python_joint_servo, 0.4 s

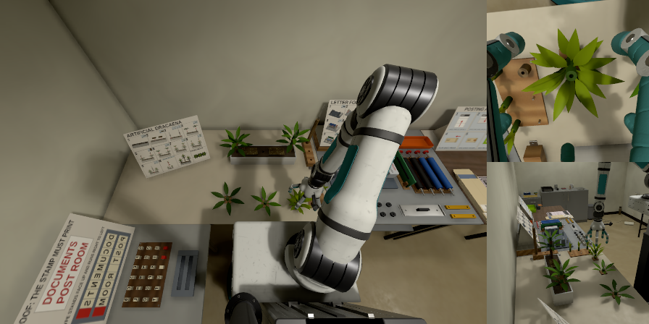R joints 22 42 134 -1 4 -52, 371 -127 165, 0 0 -100, 86 51 0, 135, tips 0 -75 147, 72 -23 147, 44 61 147, -44 61 147, -72 -23 147. Torso joints 866. Base. Head 0 57. Camera 11 186 1049, 54 0 -84, 0 -100 0
arm.servo_j([0.388, 0.740, 2.331, -0.019, 0.067, -0.905])
arm.gripper.move(0.135)
arm.move_thumb(0.000, -0.075, 0.147)
arm.move_index(0.072, -0.023, 0.147)
arm.move_middle(0.044, 0.061, 0.147)
arm.move_ring(-0.044, 0.061, 0.147)
arm.move_little(-0.072, -0.023, 0.147)
torso.move(0.866)
base.move(0.000, 0.000, 0.000)
head.move(-0.001, 1.000)

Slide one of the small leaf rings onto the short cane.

arm.servo_j([0.392, 0.795, 2.318, -0.078, 0.025, -0.852])
arm.move_middle(0.045, 0.062, 0.147)
arm.move_ring(-0.044, 0.060, 0.147)
